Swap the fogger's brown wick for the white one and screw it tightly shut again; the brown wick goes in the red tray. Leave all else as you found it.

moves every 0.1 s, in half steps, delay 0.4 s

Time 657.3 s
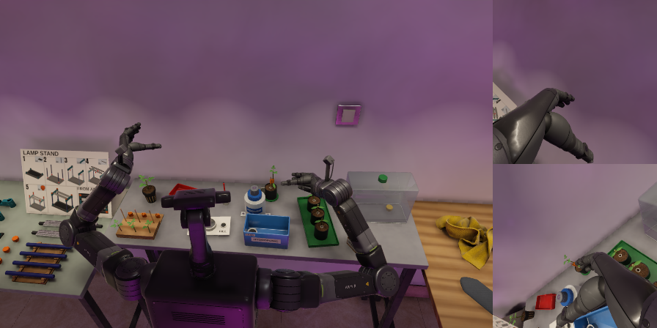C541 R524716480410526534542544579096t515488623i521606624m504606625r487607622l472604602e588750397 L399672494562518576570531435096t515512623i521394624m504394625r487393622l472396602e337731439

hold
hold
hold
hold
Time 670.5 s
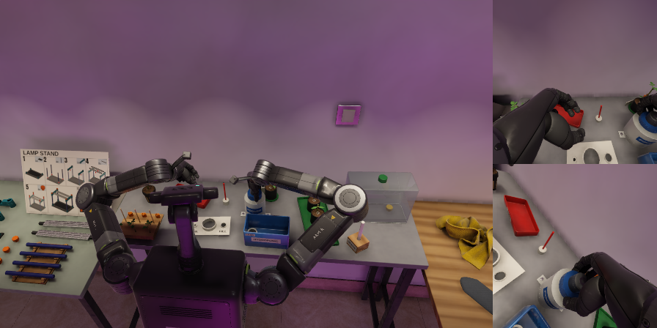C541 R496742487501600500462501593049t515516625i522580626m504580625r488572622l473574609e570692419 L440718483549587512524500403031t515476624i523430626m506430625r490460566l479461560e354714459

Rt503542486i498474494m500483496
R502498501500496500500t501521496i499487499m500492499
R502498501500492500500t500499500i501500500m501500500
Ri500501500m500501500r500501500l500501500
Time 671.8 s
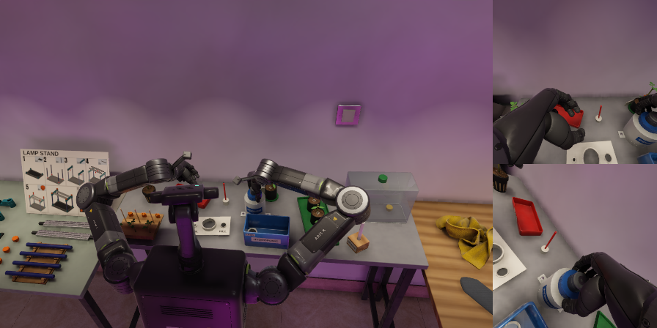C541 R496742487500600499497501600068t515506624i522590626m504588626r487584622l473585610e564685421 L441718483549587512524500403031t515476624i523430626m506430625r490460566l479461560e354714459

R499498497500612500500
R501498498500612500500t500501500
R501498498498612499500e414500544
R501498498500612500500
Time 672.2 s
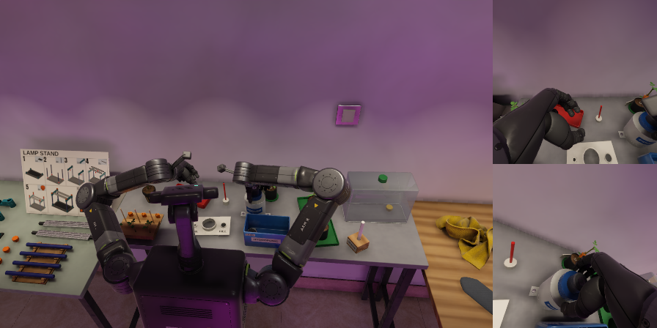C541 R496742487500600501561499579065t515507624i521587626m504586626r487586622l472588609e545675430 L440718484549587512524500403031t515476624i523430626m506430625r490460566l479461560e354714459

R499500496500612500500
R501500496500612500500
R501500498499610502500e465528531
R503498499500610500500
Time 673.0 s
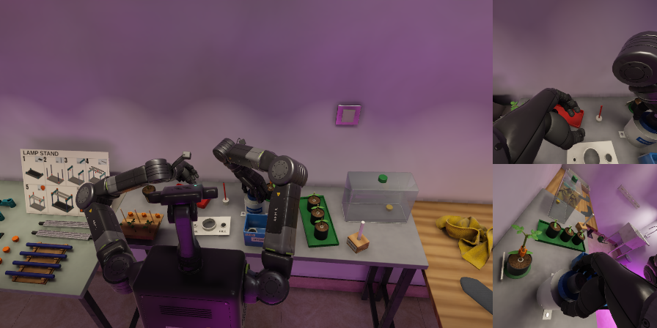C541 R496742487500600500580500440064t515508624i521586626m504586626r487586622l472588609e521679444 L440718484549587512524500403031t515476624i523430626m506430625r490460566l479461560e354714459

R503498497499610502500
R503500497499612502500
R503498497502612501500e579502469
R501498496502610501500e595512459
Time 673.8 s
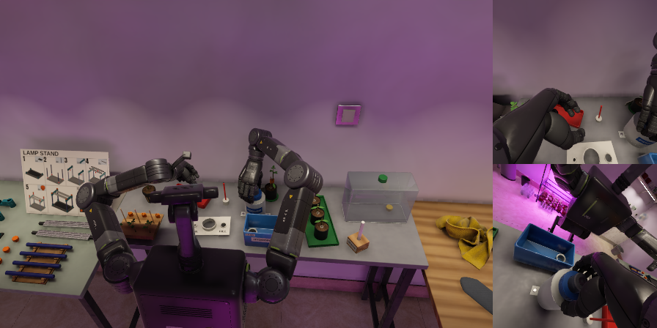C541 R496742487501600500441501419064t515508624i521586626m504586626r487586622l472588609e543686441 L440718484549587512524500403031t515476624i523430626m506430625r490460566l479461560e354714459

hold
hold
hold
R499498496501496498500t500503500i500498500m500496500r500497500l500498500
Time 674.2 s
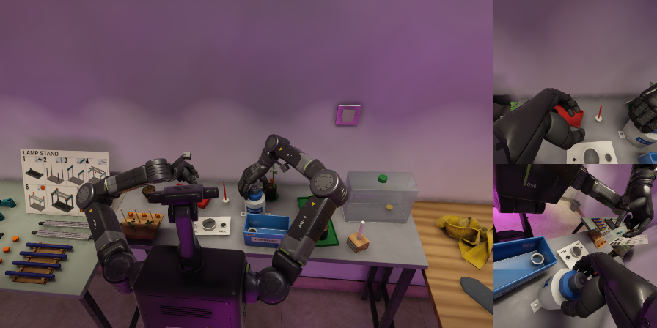C541 R496742487500600500404500471064t515508624i521586626m504586626r487586622l472588609e555686431 L441718483549587512524500403031t515476624i523430626m506430625r490460566l479461560e354714459

R499498496501492498500t500505500i500493500m500495500r500495500l500496500
R499496497501490498500i500491500m500495500l500496500
R501498498500482500500t500504500i500496500m500495500r500495500l500496500
R501498498500448500500t500504500i500500499m499495500r500495500l500496500
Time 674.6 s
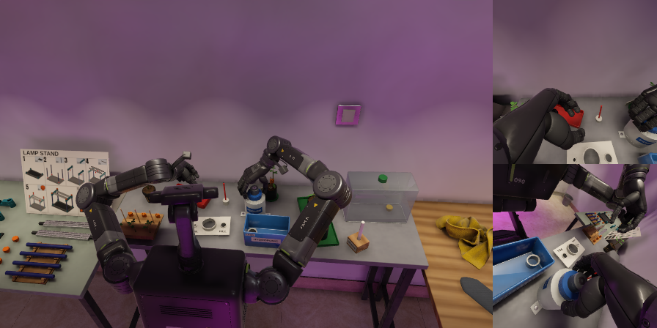C541 R496742488500600500404500473063t515508624i521586626m504586626r487586622l472588609e555686431 L440718484549587512524500403031t515476624i523430626m506430625r490460566l479461560e354714459

R501500498500408500500t499500500i500499499m500499499r500495500l500496500
R500498500500388500500t501516498i499489499m500495499r500495500l500495500
R500498500498384499500t502534492i499480497m501491497
R499498497499384497500t504545485i499473495m500487497
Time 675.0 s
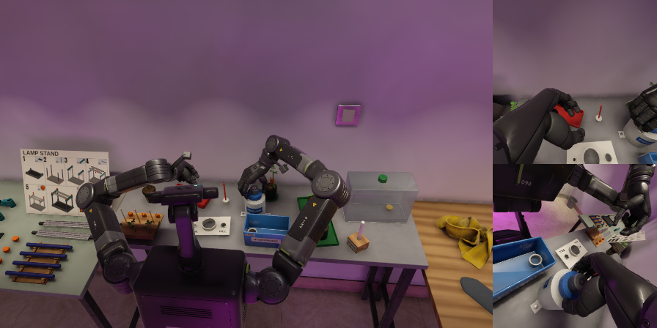C541 R496742487500600500407500462053t515512624i521581626m504580626r488580622l473583610e553687435 L440718483549587512524500403031t515476624i523430626m506430625r490460566l479461560e354714459

R499498496501386498500t503539488i499475495e410474525
R499498496501386498500t502536490i499476495m501487497r500497500l500497500e399436501
R499496496501384498500t501530493i499480497m501489498e409432487
R500496494501382498500t500523496i499484498m501491499e443454488
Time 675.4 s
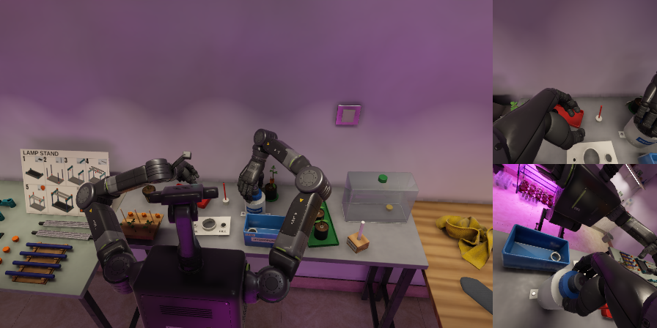C541 R496742488500600500459500409049t516516624i521580625m504579625r488575622l473577610e537692447 L440718484549587512524500403031t515476624i523430626m506430625r490460566l479461560e354714459

R501498496498382499500t499516497i499488498m501494499
R501498496500382500500t498511498i499491499m501495499e498470480
R501498496500382500500t498508499i499493499m501496499
R501498496500382500500
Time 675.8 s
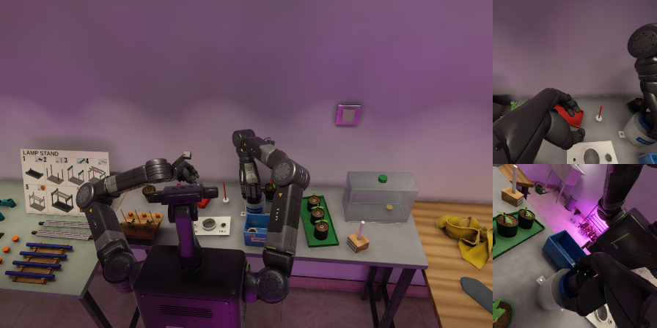C541 R496742488500600501537500407049t516515625i522580626m504579625r488572622l473574610e522681445 L440718483549587512524500403031t515476624i523430626m506430625r490460566l479461560e354714459

R501498496500382500500t498513498i499491499e545474464
R501498498502382501500t499520497i499488499m500494499
R501496496502382501500t499523496i499486498m500493498
R501496496500380500500e588498455
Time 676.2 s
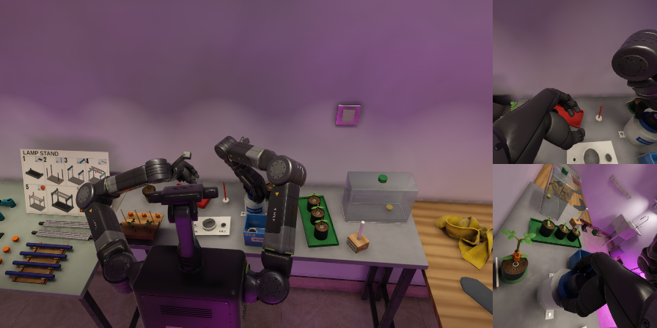C541 R496741487500600500593500464051t516513624i522580625m504578626r488572622l473574610e524676441 L440718483549587512524500403031t515476624i523430626m506430625r490460566l479461560e354714459

R501498496500380500500t500521496
R501498496502380501500m501493499
R501498496501380503500e609544449
R501498496499384502500t500520497i499487498
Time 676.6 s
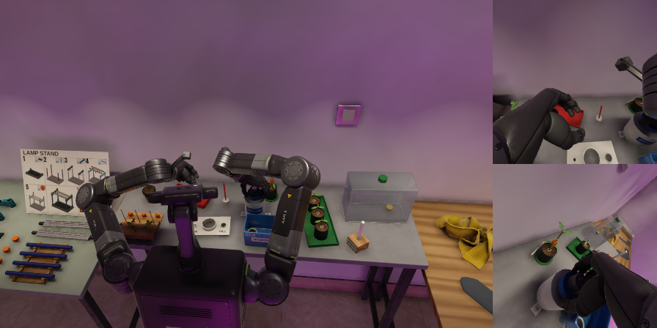C541 R496741488501600500590500543050t515514624i522579626m504579625r488572622l473574610e538673433 L440718484549586512524500403031t515476624i523430626m506430625r490460566l479461560e354714459

R501498496499386502500t499519497
R501498496501392503500t499518497i499488498
R503498497501400503500m500494498e558558470
R503498497501418503500t499517498
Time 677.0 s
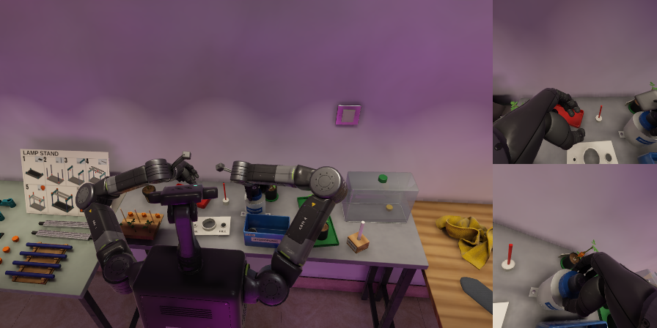C541 R495741487501600500529500596050t515514624i522579625m504579626r488572622l473574610e558681424 L440718483549587512524500403031t515476624i523430626m506430625r490460566l479461560e354714459

R501496498501454503500i499488499
Rt499518497i499487499m501493499
Rt499520497
hold
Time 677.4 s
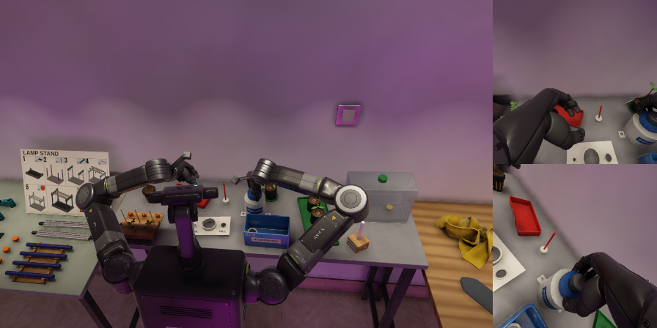C541 R496741487501600500454500589050t515514624i522579625m504579625r488572622l473574610e570692419 L440718483549587512524500403031t515476624i523430626m506430625r490460566l479461560e354714459

Rt499516498i499489499m500494499
R501498498500496500500t499507499i499495499m500498499
R501498496500492500500t500499500i500501500m500501500
R503498497499492502500t500499500r500501500l500501500
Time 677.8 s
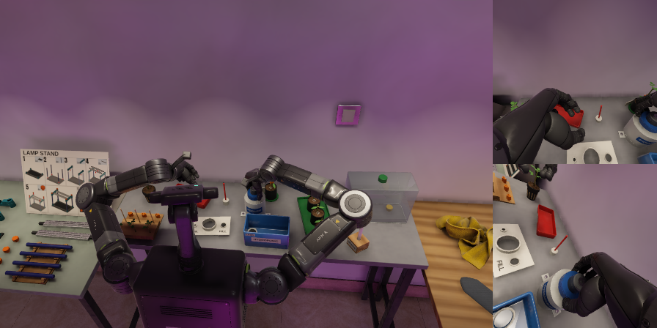C541 R496741487501600500447500585050t515514624i522579626m504579626r488572622l472574610e571693419 L440718483549587512524500403031t515476624i523430626m506430625r490460566l479461560e354714459

Rt500498500i500501500m500502500r500503500l500503500
R501498498500528500500t500498500i500502500m500502500r500504500l500504500
R499498497500566500500t500495500i500504500m500504500r500506500l500506500
R497496497500592500500t499495500i499505500m500505500r500511500l500511500
R497496497502604501500i499503500r500511500e438432522
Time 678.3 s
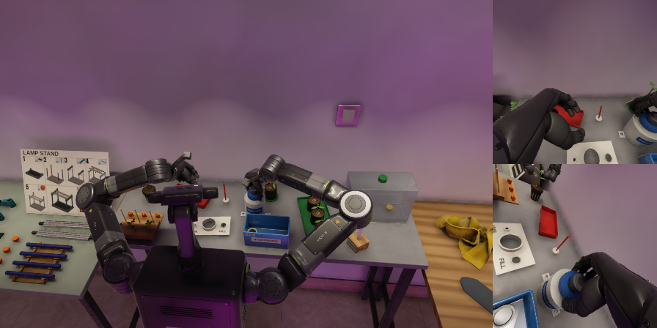C541 R496741487500600500443500582053t516513624i522582626m504580626r488572622l472575610e571695418 L441718484549587512524500403031t515476624i523430626m506430625r490460566l479461560e354714459

R496498499502610501500t499499500
R498498499503610499500i500499500
R498498499500612500500e399446547
R499498497500612500500
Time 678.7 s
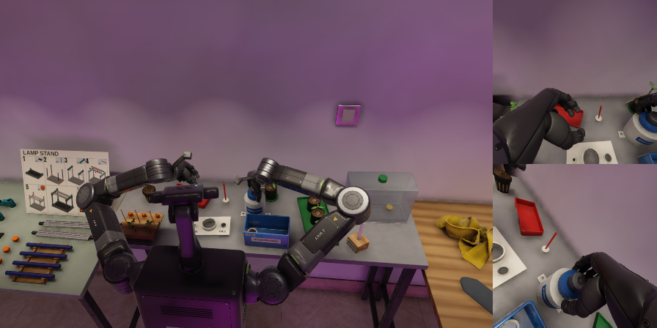C541 R496741487500600499487501599063t515508624i522586626m504585626r488582622l472585610e564685421 L441718483549587512524500403031t515476624i523430626m506430625r490460566l479461560e354714459

R499498497500612500500
R499498497500612500500l500501500e405486545
R499498497500612500500
R499498497500612500500
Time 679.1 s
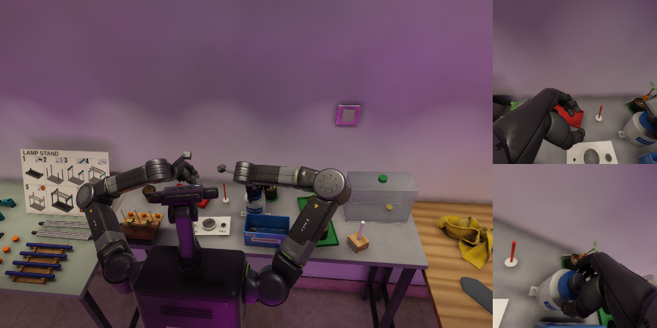C541 R496741488500600500559500581063t515507624i521586626m504586626r488587622l472588610e546674429 L440718484549587512524500403031t515476624i523430626m506430625r490460566l479461560e354714459

R501500496500610500500e440518537
R503500497500610500500
R501498498500610500500
R501498498500608500500e476530528
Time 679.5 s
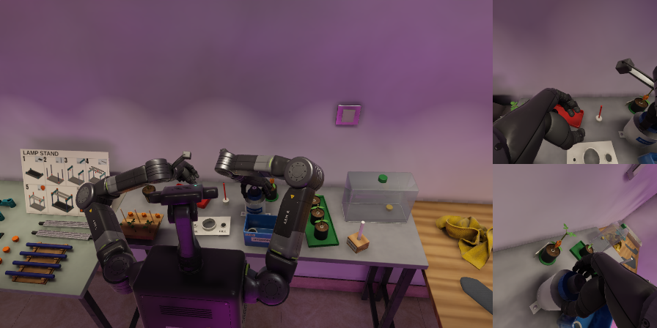C541 R496741487500600501599500515063t515508624i521586626m504586626r488587622l472589609e529673437 L440718484549587512524500403031t515476624i523430626m506430625r490460566l479461560e354714459

R503498499502610501500
R503498497502610501500
R503500497501612503500
R503500497501610503500e549532510
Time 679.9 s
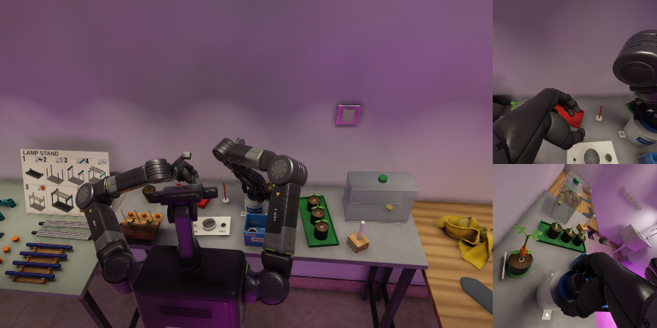C541 R495741487501600500575499434063t515508624i521586626m504586626r488587622l472589609e521678444 L440718484549587512524500403031t515476624i523430626m506430625r490460566l479461560e354714459

R503498497500610500500
R503498497500610500500
R501498496502610501500e579504471
R501498496502612501500e597512460
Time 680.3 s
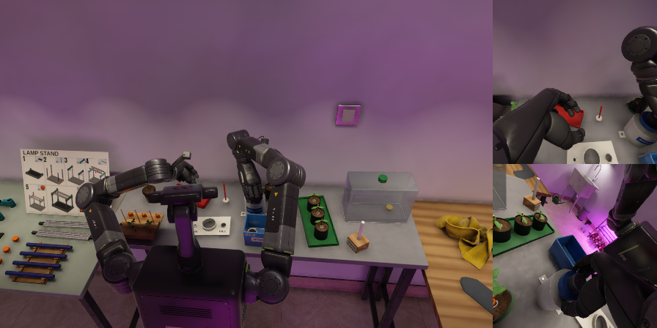C541 R495741487500600501517500401063t515508624i521586626m504586626r488587622l472589609e526683446 L440718484549587512524500403031t515476624i523430626m506430625r490460566l479461560e354714459

R501496496501612503500e604518452
R501496498501612503500
R501496498501588503500
R499496497502548501500
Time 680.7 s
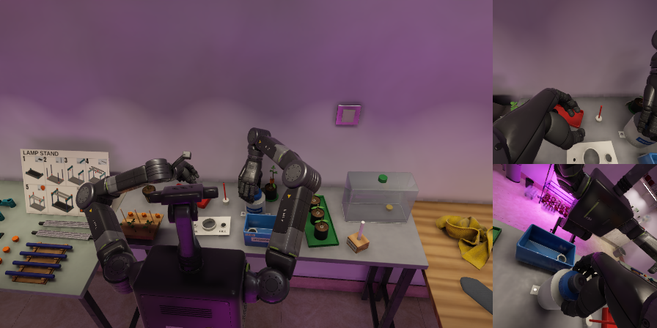C541 R496741487501600500444501417063t515508624i521586626m504586626r488587622l472589609e541685441 L440718484549587512524500403031t515476624i523430626m506430625r490460566l479461560e354714459

hold
hold
R501500498
Rt500502500i500499500m500497500r500498500l500499500
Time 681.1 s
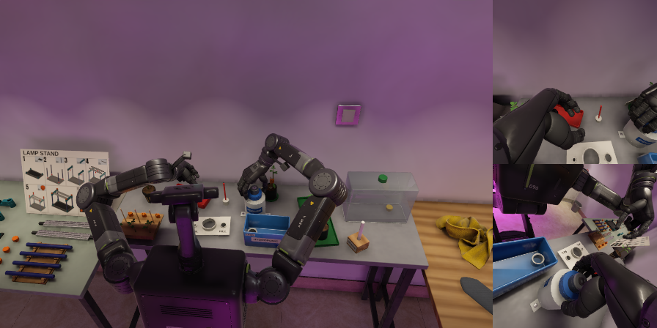C541 R496741487500600500404500471063t515508624i521586626m504586626r488587622l472589609e555685431 L441718483549587512524500403031t515476624i523430626m506430625r490460566l479461560e354714459

R501498496500496500500t500505500i500493500m500495500r500495500l500494500
R501498498500492500500i500491500m500495500l500491500
R501500498500490500500t500504500i500496500m500495500r500495500l500497499
R501500498500482500500t500504500i500500499m500495500r500495500l500497499
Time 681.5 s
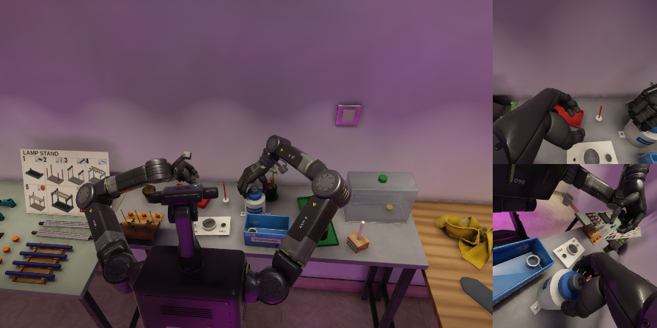C541 R496741487500600500404500473063t515508624i521586626m504586626r488587622l472589609e555685431 L440718484549587512524500403031t515476624i523430626m506430625r490460566l479461560e354714459

R501498498500448500500t500504500m500499500
R501498498501408498500t500507499i500495499m500498499r500495500l500496500
R500500500501386498500t501525495i499485498m500492498
R498498499500382500500t503540488i499476496m501487497
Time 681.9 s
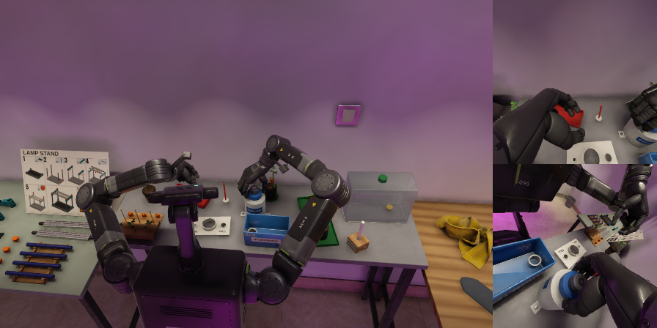C541 R496741487500600500405500468054t515512625i521581626m504581626r488581622l472581609e554685432 L440718483549587512524500403031t515476624i523430626m506430625r490460566l479461560e354714459

R499498497500386500500t503542486i499475495m501486496
R497498495501386498500t502538488m501485496r500498500l500498500e414480527
R497498495501386498500t502533491i499479497m501486497r500497500l500497500e398440505
R497496495501384498500t501528493i499482497m501489498e407432489
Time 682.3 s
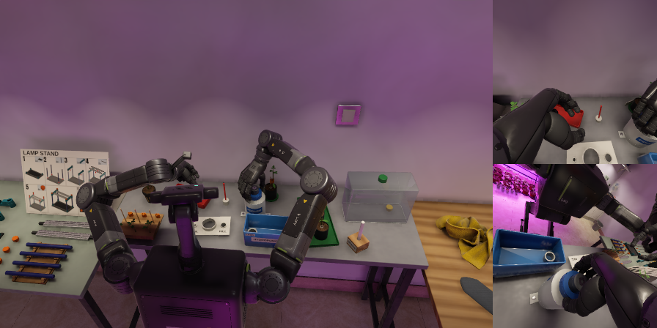C541 R496741488500600501442501418050t516516624i521580625m503580625r488576622l472578609e541691444 L441718484549587512524500403031t515476624i523430626m506430625r490460566l479461560e354714459

R499496496501382498500t500521496i499486499m500491499
R501498496501382498500t498515498i499490499m500494499e476468484
R501498496501382498500t497511498i500492499m500495499
R501498496501380498500t497508499i500494499
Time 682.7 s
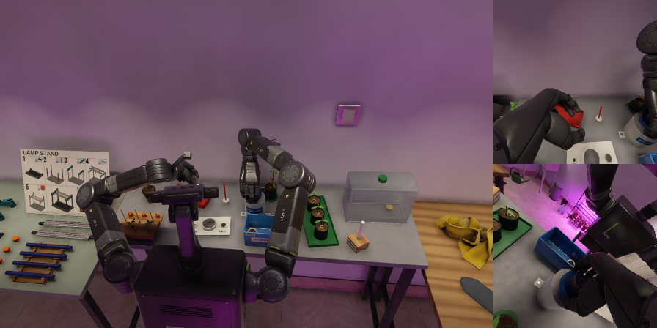C541 R496741488500600501518501402049t516516624i521580625m504580625r488573622l472575609e524683446 L441718484549587512524500403031t515476624i523430626m506430625r490460566l479461560e354714459

R501498496500382500500e533472471
R501498496500382500500t498514498i499492499
R501498496500382500500t500522497i499489499m501493499
R501498496500382500500t500526495i499486498m501492498e575488457
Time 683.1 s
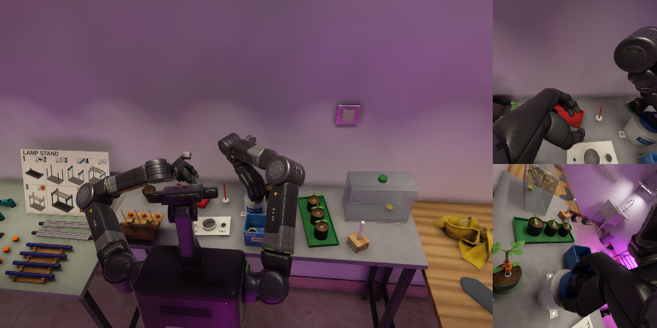C541 R496741488500600500589500454051t516514624i522579625m504579625r488572622l472575609e522677442 L440718484549587512524500403031t515476624i523430626m506430625r490460566l479461560e354714459

R502498494500380500500t500526495m500491498
R504498495502380501500t500525495m500491498l500499500
R504498495502380501500t499523495e605528450
R504498495502382501500
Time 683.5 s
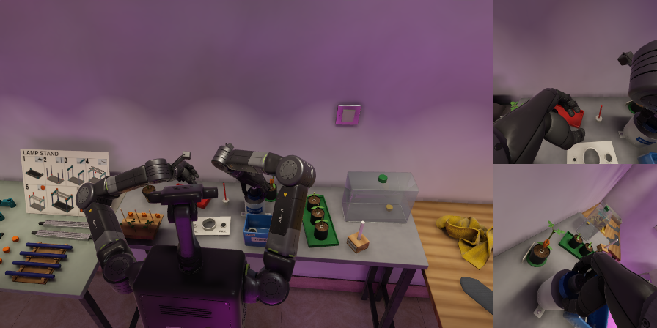C541 R496741488500600500597500524050t515514624i521579625m504579625r488572622l472575609e534673435 L440718483549586512524500403031t515476624i523430626m506430625r490460566l479461560e354714459

R503498497500384500500t499521496i499488498m501492498
R503498497499386502500t499520497i499488499
R503498497501394503500i499489499e575564463
R505498497501400503500t499519497m500493499
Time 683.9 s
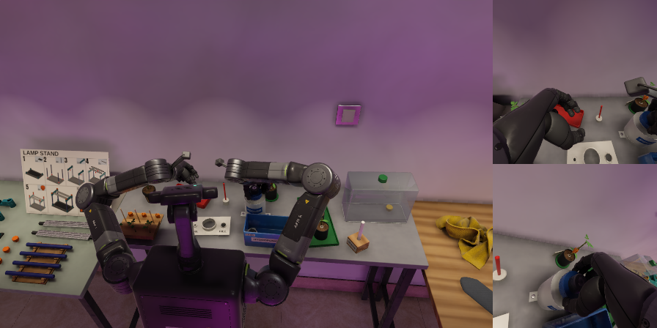C541 R495741487501600500548500588050t516514624i521579625m504579625r488572622l472574609e554678425 L440718483549586512524500403031t515476624i523430626m506430625r490460566l479461560e354714459

R503498497501418503500
R504498499501452503500t498518497
R503498499501482503500
R503498499
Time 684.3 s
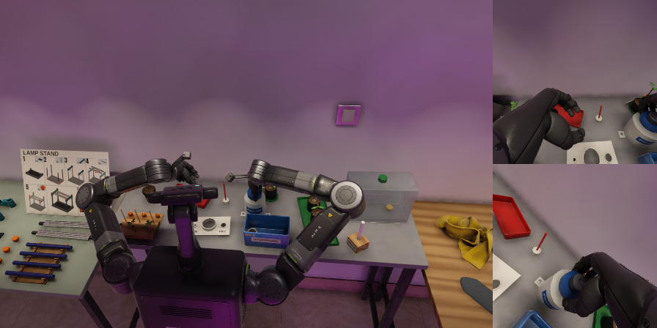C541 R495741487501600500474500597050t516514624i521579625m504579625r488572622l472574609e569690419 L440718483549587512524500403031t515476624i523430626m506430625r490460566l479461560e354714459

hold
R501498498500500500500
hold
hold
